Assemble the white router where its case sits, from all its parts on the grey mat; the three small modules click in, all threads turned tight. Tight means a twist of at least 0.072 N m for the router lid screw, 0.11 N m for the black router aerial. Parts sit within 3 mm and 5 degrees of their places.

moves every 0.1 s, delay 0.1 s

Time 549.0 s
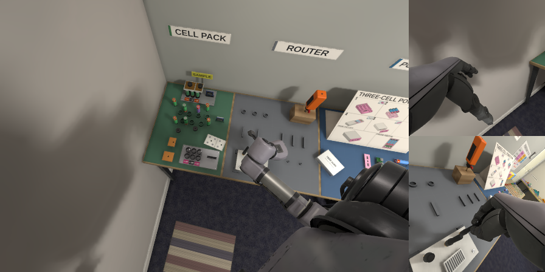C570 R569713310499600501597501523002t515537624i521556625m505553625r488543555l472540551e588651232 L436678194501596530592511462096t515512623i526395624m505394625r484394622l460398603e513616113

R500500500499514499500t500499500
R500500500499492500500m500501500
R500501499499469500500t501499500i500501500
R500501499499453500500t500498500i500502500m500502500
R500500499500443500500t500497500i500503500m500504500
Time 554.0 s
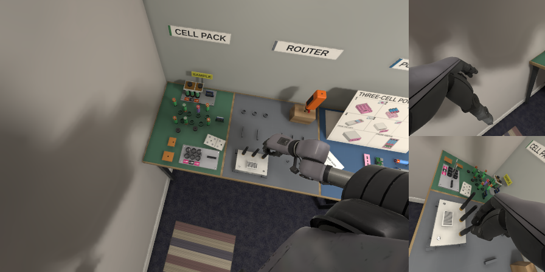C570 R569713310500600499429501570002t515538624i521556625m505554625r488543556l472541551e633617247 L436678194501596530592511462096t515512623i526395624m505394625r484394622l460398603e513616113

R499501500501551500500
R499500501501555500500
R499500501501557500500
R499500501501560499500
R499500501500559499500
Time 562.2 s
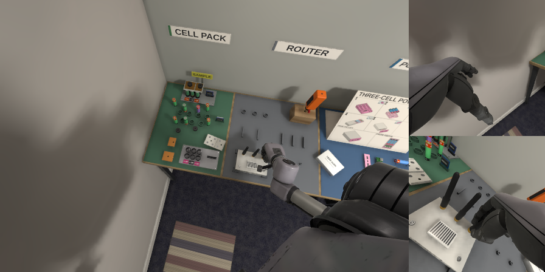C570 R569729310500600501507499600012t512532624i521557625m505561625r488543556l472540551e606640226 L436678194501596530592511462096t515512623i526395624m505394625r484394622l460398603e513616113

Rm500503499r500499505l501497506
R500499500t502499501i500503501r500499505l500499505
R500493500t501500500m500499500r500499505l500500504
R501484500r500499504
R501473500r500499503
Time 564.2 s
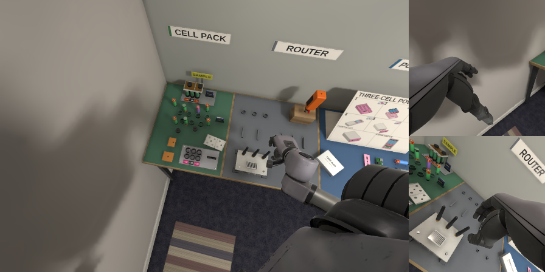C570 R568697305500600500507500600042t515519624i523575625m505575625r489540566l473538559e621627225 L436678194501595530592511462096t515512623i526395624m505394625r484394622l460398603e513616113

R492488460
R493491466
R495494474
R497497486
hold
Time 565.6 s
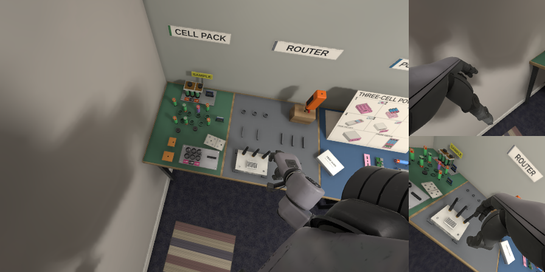C570 R564692288500600500507500600050t515515624i523579625m505579625r489540566l473538559e605623197 L436678194501596530592511462096t515512623i526395624m505394625r484394622l460398603e513616113

done
